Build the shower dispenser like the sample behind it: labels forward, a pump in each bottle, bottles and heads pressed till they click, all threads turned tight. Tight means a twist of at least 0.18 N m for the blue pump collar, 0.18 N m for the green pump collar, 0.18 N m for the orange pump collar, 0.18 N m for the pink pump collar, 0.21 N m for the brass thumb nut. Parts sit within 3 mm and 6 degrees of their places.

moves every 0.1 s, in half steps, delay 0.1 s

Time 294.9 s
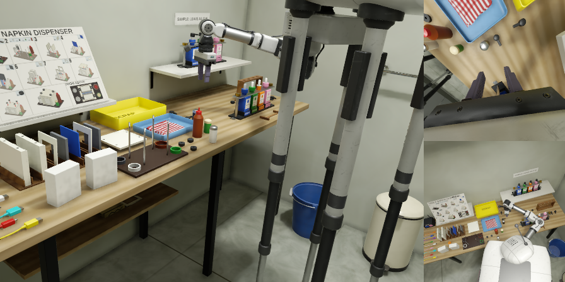C522 R492596666500600500445500583043e581554674

B486537515
B487535514
B488532513
B489528511
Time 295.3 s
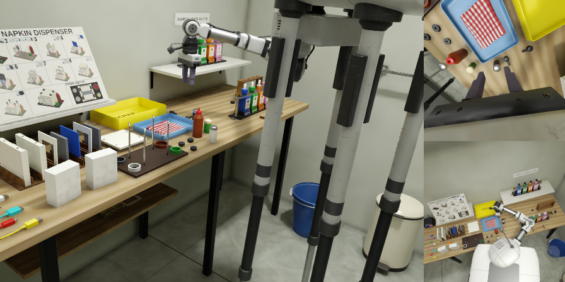C522 R479596650500600500441500581043e569554663

B490525510
B492521509
B493517507
B495513505
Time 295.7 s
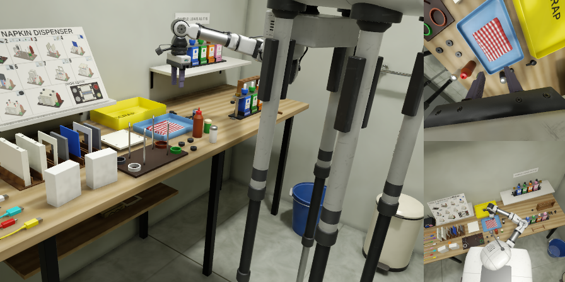C522 R469596638500600500439500579043e558554652

B496510504
hold
hold
hold
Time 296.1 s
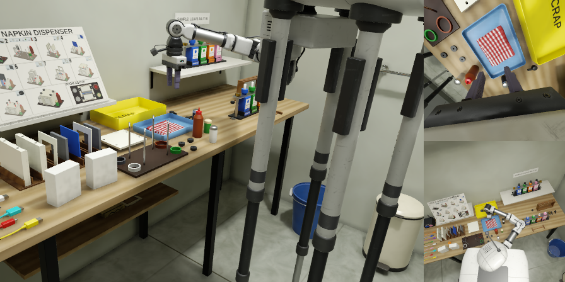C522 R466596633500600501438500579043e553554648

hold
hold
hold
hold
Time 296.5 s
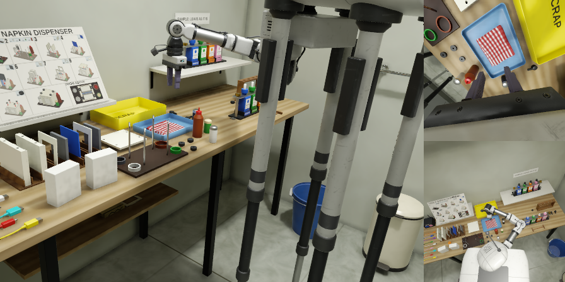C522 R466596634500600500438500579043e554554648

R500478498500500500503
R495460489500496500500e498438498
R478466459500484500500e479410493
R462486426500474500500e453440491
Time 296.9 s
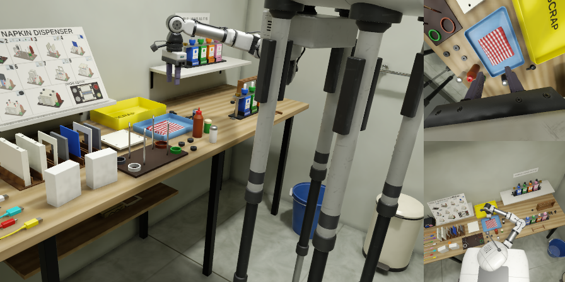C522 R465591632500600500437500577046e553549648

R450506406500466500500e429482490
R447516402500464500500e421502489
R447520400500464500500e413508484
R447518400498464500500e412512480
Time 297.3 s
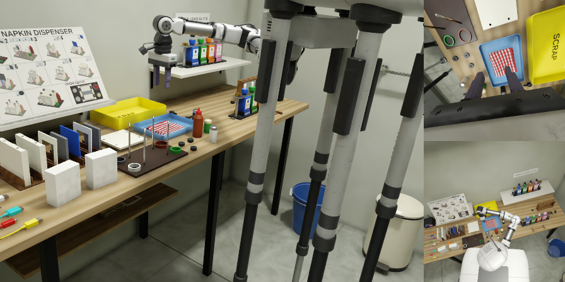C522 R455592613500600501420500560046e540542646

R445518401498464500500e414510476
R447520402500464500500e413508470
R447520400500464500500e412510464
R447520400500464502500e413512458
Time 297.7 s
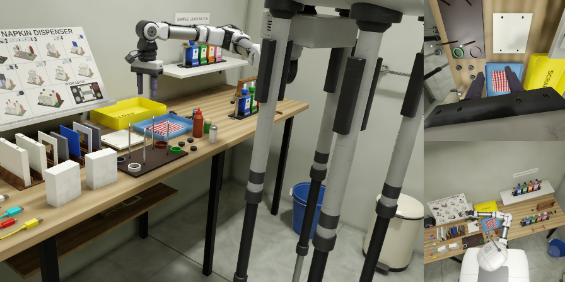C522 R442597589501600501406501533046e517544639

R445518400500464502500e412510449
R447518400500464500500e417508446
R447520400498464500500e419510440
R447520400498464500500e422512435
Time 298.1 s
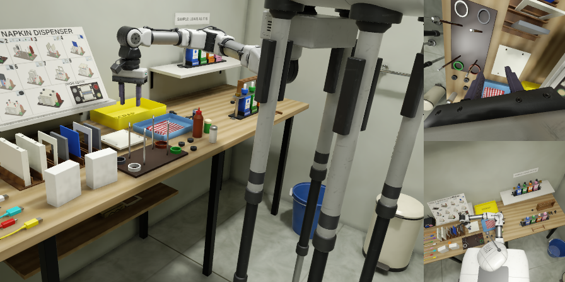C522 R432600570501600501401501511046e503545630

R447520402500464500500e423512427
R447518402500464502500e430508424
R447520400500464502500e436512420
R447518400498464502500e437514413
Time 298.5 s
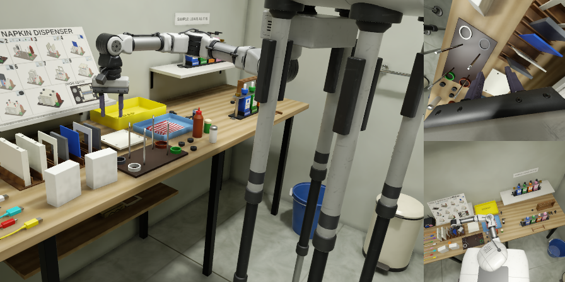C522 R421604550501600501401501484046e486548615

R447520400498464500500e444510407
R447518400500464500500
R447518400500464502500
R447516402500466502500
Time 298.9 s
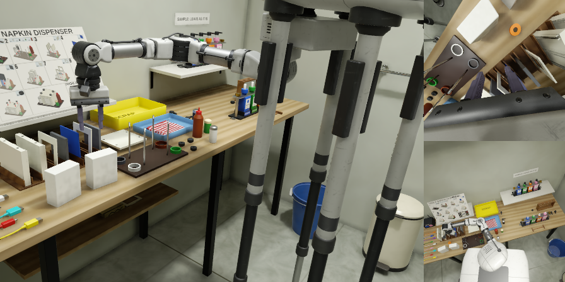C522 R408609526501600500410501456046e471551589

R448520406500466502500
R453520415498470502500
R470524441498478502500
R484524471500488502500
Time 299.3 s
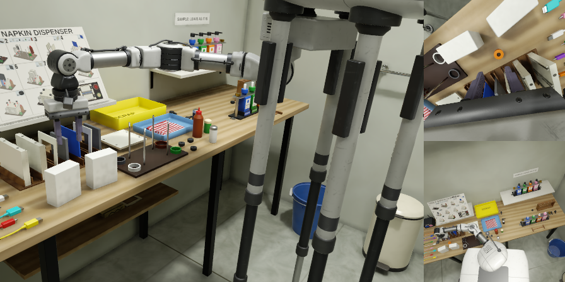C522 R399613508501600500422501438046e466555568

R493518491
hold
R498500500
hold
hold
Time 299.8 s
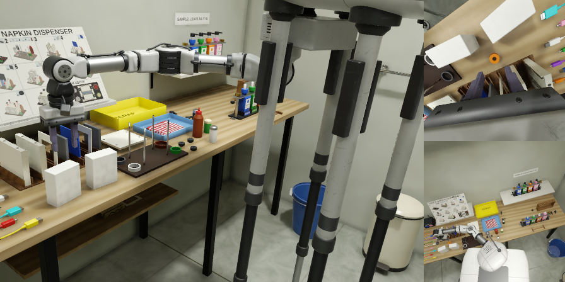C522 R398616507500600500423500436046e466556566

hold
R500482500
R500472500
R502508498
R502560498
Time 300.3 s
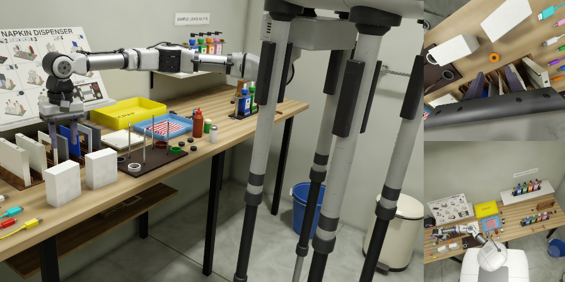C522 R398612507500600500423500436046e466554566

R500588500
R500586500e499540492
R500566498e501528492
R500542500e501516496
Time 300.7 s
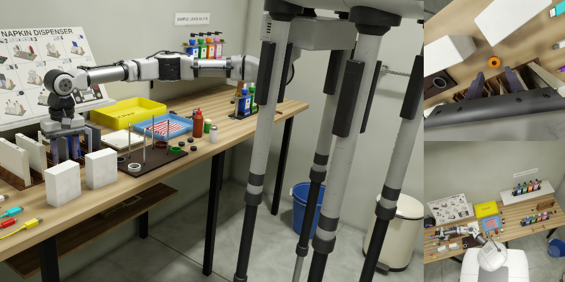C522 R398629507500600500423501436046e466563565

R500520500
hold
R500500500
hold
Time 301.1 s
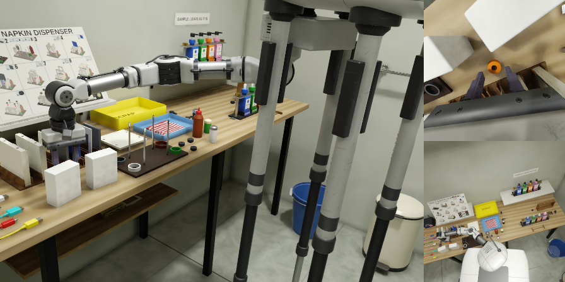C522 R398633507500600500423500436046e467564565

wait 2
R500514500
R500528500
R500538500500500498500
R500536500
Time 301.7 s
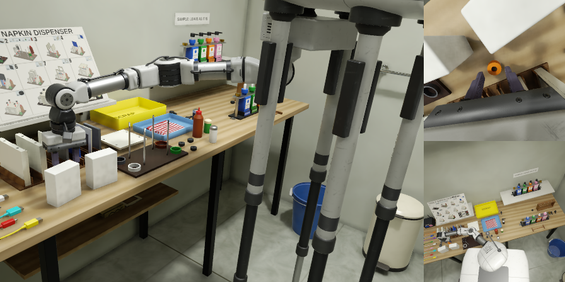C522 R398637507500600500423500436046e467567564

R500530500
R500522500
R500512500
hold
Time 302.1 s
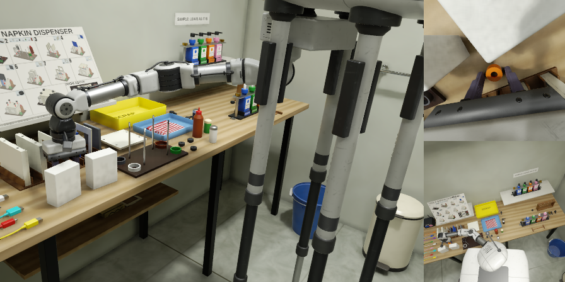C522 R398643507501600500423501436046e467570563

R500500500
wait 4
R500500502
hold
hold
hold
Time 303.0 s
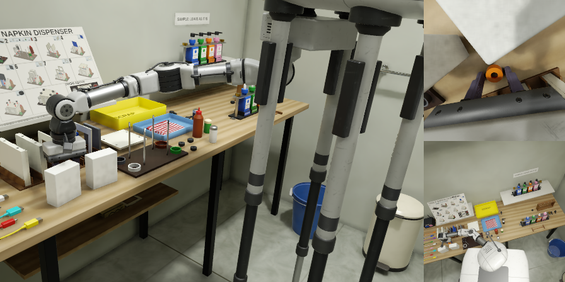C522 R398643507501600500423501436046e467570563

R500500500500500500460
R500500500500500500460
R500500500500500500460
hold
R500500500500500500464
hold
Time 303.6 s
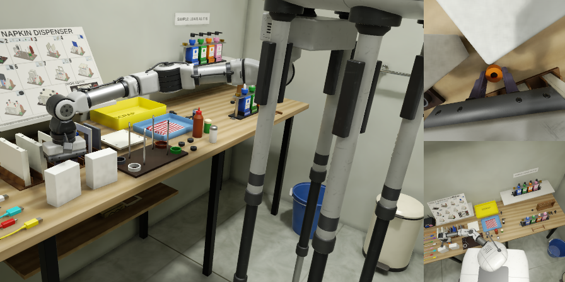C522 R398643507501600500423501436032e467570563

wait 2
R500480500
R500456500
R500424500e496456514
R502404500
R502390500
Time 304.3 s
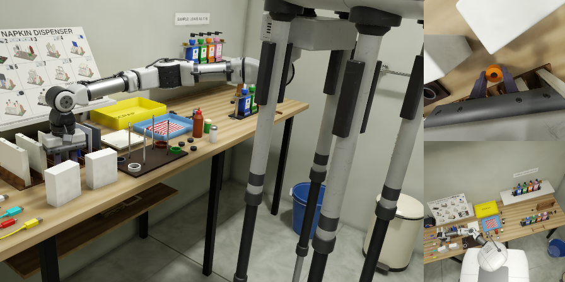C522 R398632507500600500423501436032e466562566

R502390500
R500396500
R500406500e501446496
R500428500
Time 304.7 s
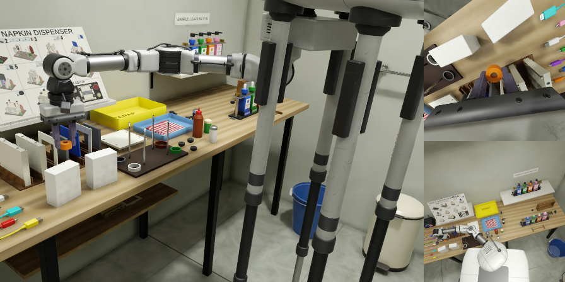C522 R398612507501600500423501436032e466555567

R500452500
R500478500
hold
hold
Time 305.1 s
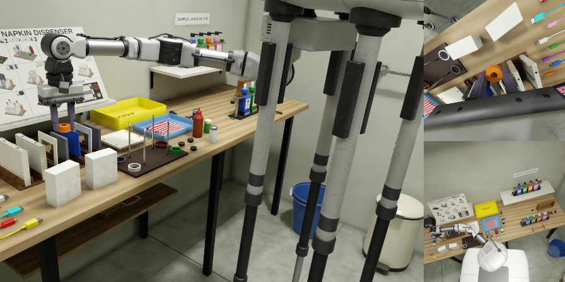C522 R398600507501600500423501436032e466548566

hold
B500499500
B501496500
B503491500
B504487500
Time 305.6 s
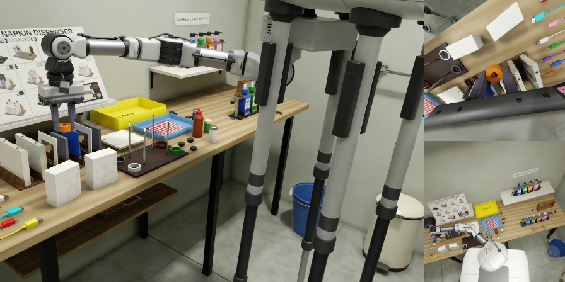C522 R399601508501600500423501436032e467548567

B505482500
B506478500
B507474501
B508471501
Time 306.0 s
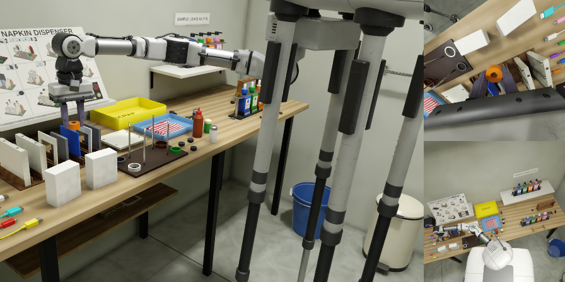C522 R405601516501600500423501436032e473548574

B509467501
B510464500
B511462500
B511460500
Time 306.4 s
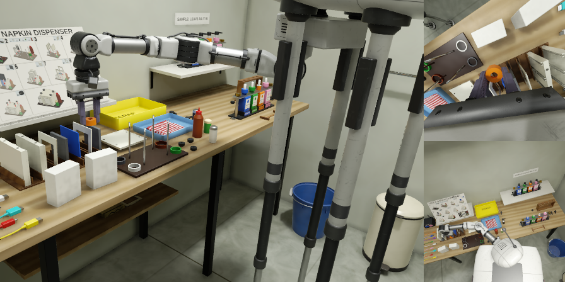C522 R413601526501600500423501436032e480548583

B512458501
B512456501
B513455501
B512455500
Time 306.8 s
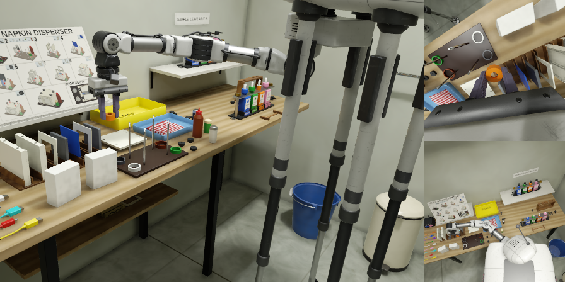C522 R427601542501600500423501436032e494548601

B512455501
B512456501
B513457501
B512458500
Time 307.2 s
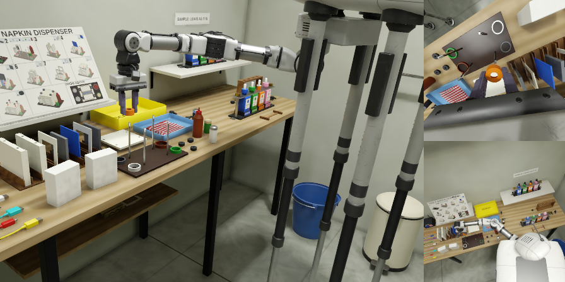C522 R439600557501600500423501436032e506548616

B511460500
B510462500
B510465501
B509468501
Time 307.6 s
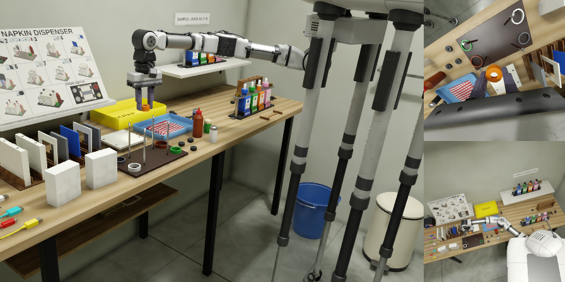C522 R448600568501600500423501436032e514548626

B508472500
B507475500
B506479500
B505483501
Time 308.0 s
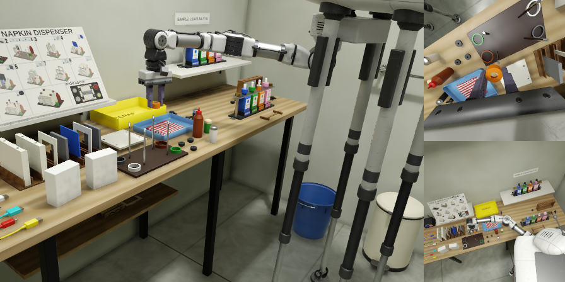C522 R455600578501600500423501436032e522548636

B503488500
B502493500
hold
hold
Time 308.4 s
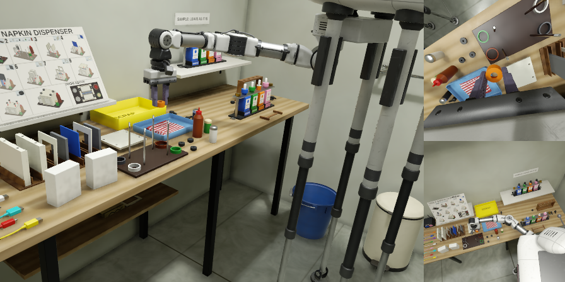C522 R458600581501600500423501436032e526548640

hold
R502480500
R505460507500496500500
R524458534500478500500
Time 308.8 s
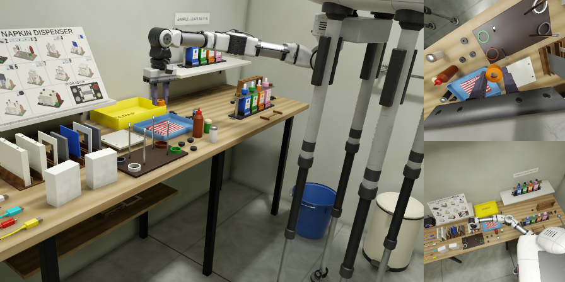C522 R458598581501600500424501435032e526548640

R546470563500460500500
R561484585498450500500e524494618
R566494590498446500500e534494620
R568500590500442500500e541498613
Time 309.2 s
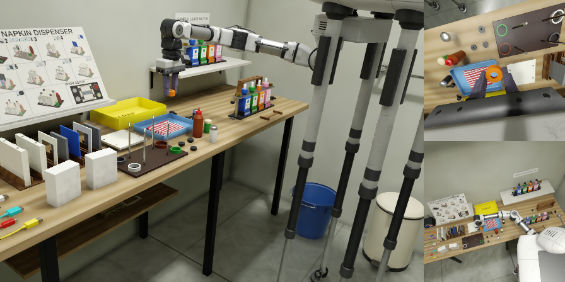C522 R470592597500600500449500414032e531545663

R568500592500442498500
R566500592500442498500
R566500592500444498500e555510595
R568502590500444498500e564506592
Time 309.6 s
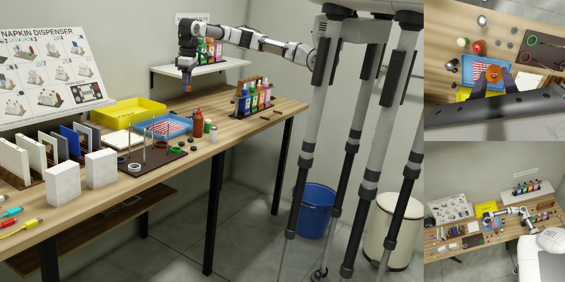C522 R482592614500600500484500401032e538546679

R568502592500442498500e570508589
R568502592500442500500e575514583
R566498592500442500500e580508578
R566502590500442498500e589486573
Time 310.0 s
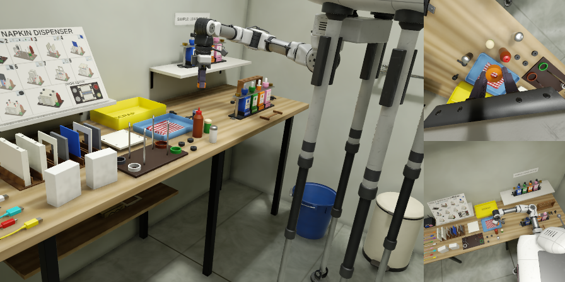C522 R496592633500600500525500403032e553548698

R566500590500444498500e592482565
R568500590500444498500e595498560
R566500590500444500500e596518554
R566502590500444500500e603502547
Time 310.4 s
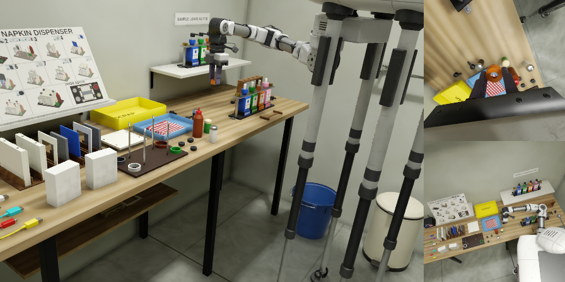C522 R510593652501600500562500421032e572547712

R566500590500444500500e612482540
R566500590502442498500e610492534
R566500590502442498500e604510525
R564502590500444498500e607500517
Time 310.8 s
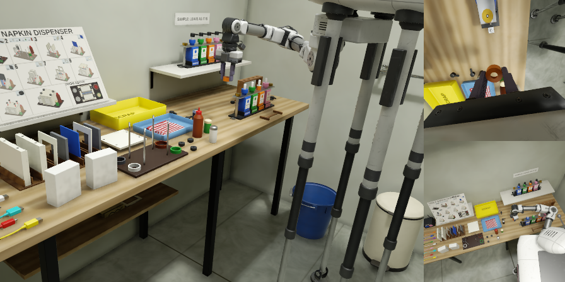C522 R524592671500600500588500453032e595547721

R564500590500444500500e614488510
R567498588500442500500e611496503
R567500588500442500500e603512498
R566502590500444498500e600494490
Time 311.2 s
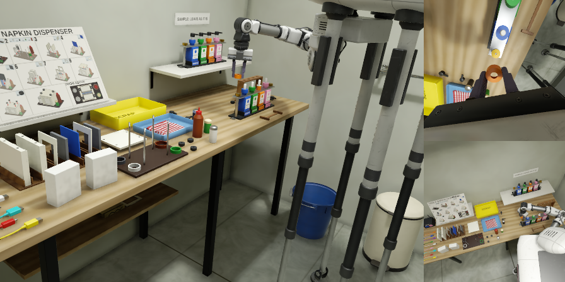C522 R540593692500600500600500497032e624548723

R566500590500444498500e599486484
R566498590500442500500e588502480
R564498590500442500500e577514480
R564500590500444500500e574494476
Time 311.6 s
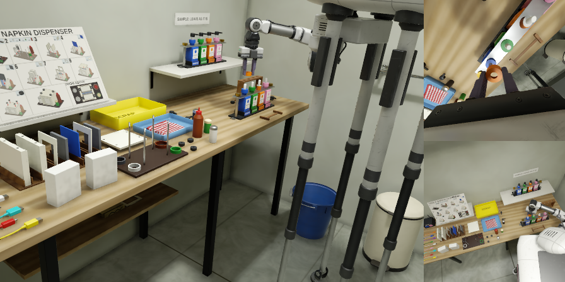C522 R554592711501600500593499538032e643548719

R565500588502444500500e568486473
R563502585502446500500e558500476
R556502576500450500500e541510481
R537512552500466500500
